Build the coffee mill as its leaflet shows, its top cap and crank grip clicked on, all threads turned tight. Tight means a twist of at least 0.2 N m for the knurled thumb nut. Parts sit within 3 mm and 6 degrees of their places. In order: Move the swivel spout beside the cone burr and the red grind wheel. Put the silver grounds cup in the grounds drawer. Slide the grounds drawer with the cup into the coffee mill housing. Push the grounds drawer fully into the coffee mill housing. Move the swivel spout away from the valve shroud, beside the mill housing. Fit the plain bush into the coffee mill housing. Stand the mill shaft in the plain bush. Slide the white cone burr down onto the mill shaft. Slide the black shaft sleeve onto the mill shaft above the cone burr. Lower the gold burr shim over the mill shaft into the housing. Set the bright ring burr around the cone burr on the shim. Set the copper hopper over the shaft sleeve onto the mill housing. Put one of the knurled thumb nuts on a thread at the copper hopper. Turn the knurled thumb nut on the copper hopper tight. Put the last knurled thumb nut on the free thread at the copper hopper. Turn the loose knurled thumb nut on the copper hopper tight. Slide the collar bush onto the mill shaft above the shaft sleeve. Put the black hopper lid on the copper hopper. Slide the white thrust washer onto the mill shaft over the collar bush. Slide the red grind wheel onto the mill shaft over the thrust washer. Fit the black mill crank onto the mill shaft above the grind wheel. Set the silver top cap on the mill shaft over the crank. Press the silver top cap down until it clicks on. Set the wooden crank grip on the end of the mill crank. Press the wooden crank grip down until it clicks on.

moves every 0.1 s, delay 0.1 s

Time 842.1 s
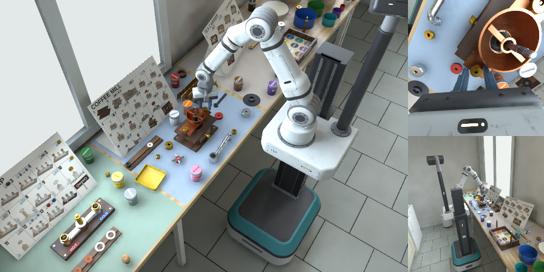C552 R503825548500600500401500483031e552691527

R500500500500500500485
hold
R500500500
hold
R501500500500504500500
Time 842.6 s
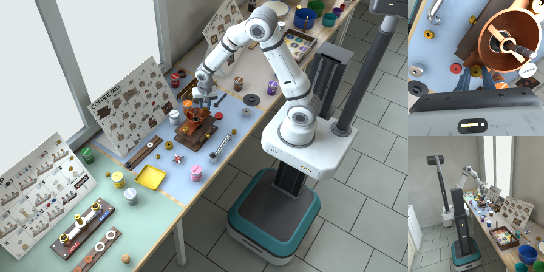C552 R503825548500600500401500483024e552691527

R501500500500522500500
R501500500500542500500
R501500500500553500500
R500500500500555500500
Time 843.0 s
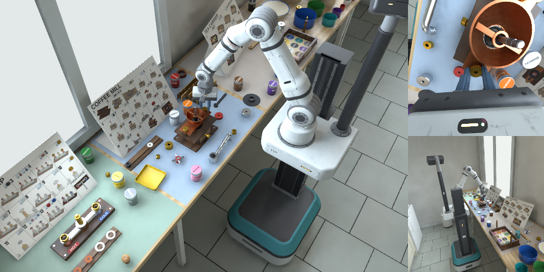C552 R503825548500600500401500513024e552691527

R500500500500555500500
R500500500500555500500
R500500500500555500500
R500500500500555500500
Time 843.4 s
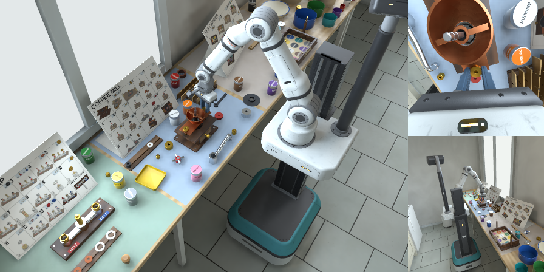C552 R503825547500600500438500579024e552691527

R499500500500555500500
R499500501500555499500
R499500501500555500500
R499500501500556500500
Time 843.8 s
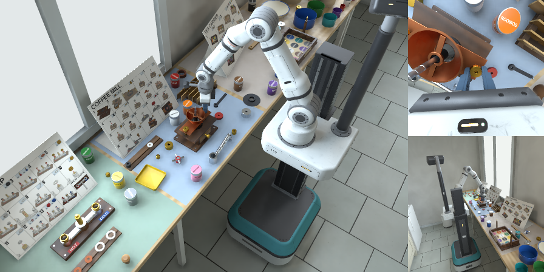C552 R503825547500600500512500599024e552691526

R499500501500556500500
R499500501500555500500
R500500502500555500500
R500500502500555500500
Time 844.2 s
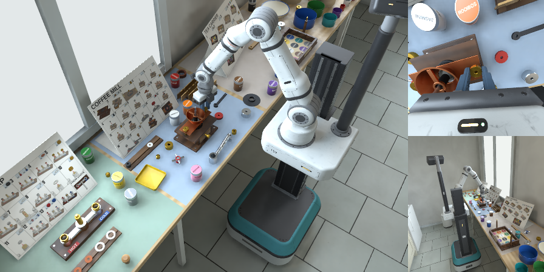C552 R503825547500600500579500562024e552691526

R500500502500556500500
R500500502500556500500
R500500502500555500500
R501500502500555500500
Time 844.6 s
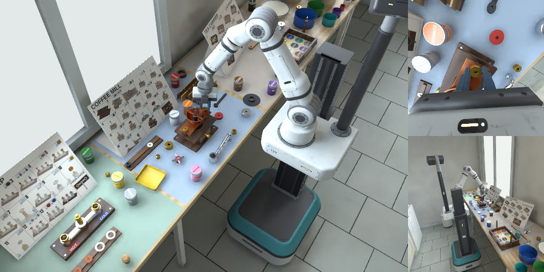C552 R503825547500600500598500478024e552691526

R501500502500555500500
R501500502500555499500
R501500502500555499500
R501500502500552499500
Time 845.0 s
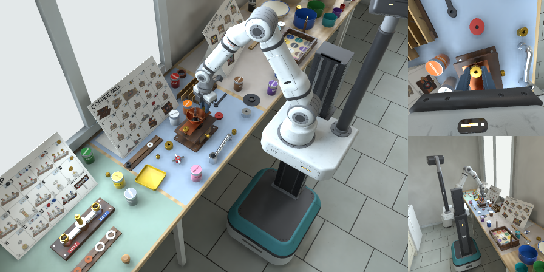C552 R502825547500600500562500421024e552691526

R502500501500534500500
R502500501500514500500
hold
hold
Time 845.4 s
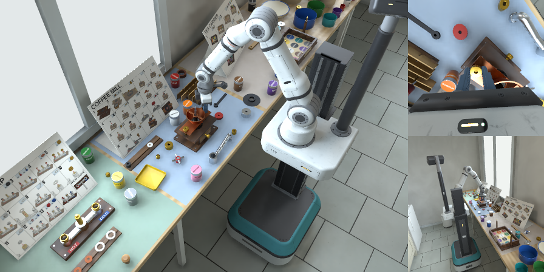C552 R502825547499600500517500401024e552691526

R502500501500499499510
R502500501500499499507
hold
hold
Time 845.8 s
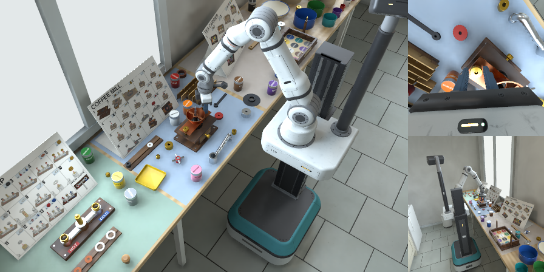C552 R503825547500600500517500401031e552691527

hold
hold
R500499500500496500500
R500498500500478500500
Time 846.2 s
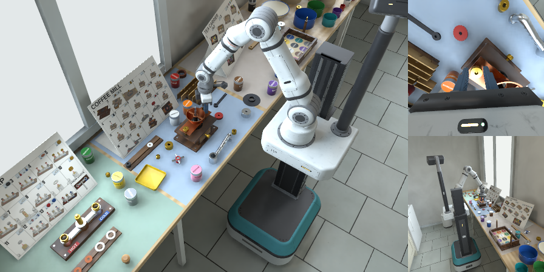C552 R503825548500600500519500402031e552691527

R500497500500459500500
R500497500500448500500
R500498500500445500500
R500498500500444500500
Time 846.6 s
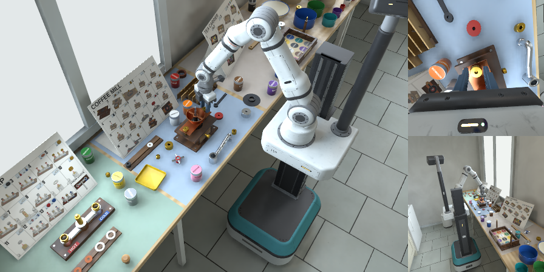C552 R503824548500600500575500434031e553690526

R500498500500445500500
R500497500500445500500
R500498500500445500500
R500499500500445500500
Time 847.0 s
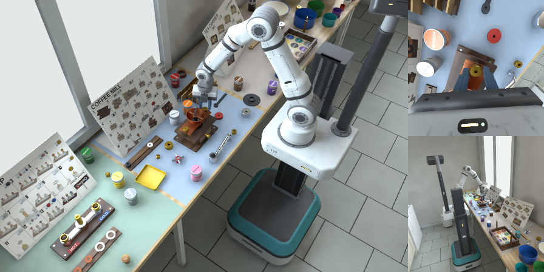C552 R503823548500600500600500497031e553690526

R500500500500445500500
R500499500500445500500
R500499500500445500500
R500500500500445500500
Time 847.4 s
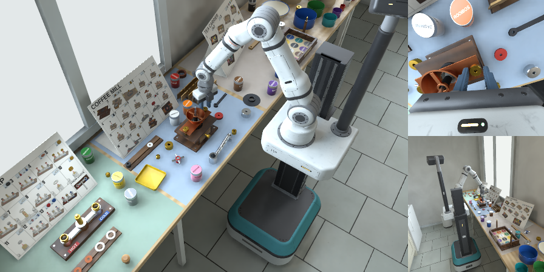C552 R503823548500600500573500568031e553690526

R500500500500444500500
R500500500500444500500
R500500500500445500500
R500501500500445500500
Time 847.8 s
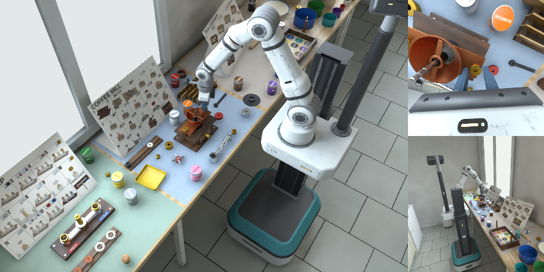C552 R503823548500600500503500600031e553690526

R500502500500445500500
R500502500500445500500
R500502500501448500500
R500503500501466500500
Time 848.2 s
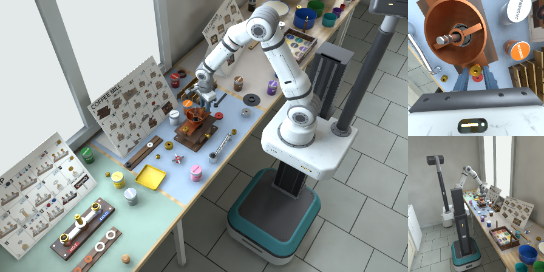C552 R503824548500600500426500567031e553690526

R500504500
R500503500
hold
hold
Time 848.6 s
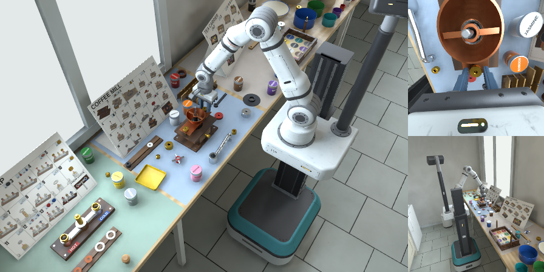C552 R503825548500600500418500558031e552691526

R500500500500500500485
hold
hold
hold
R500500500500504500500
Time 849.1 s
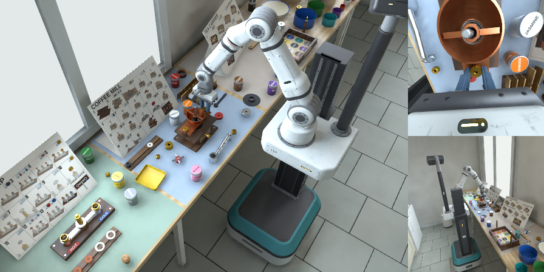C552 R503825548500600500418500558024e552691526

R500500500500522500500
R500500500500542500500
R500500500500553500500
R500500500500555500500
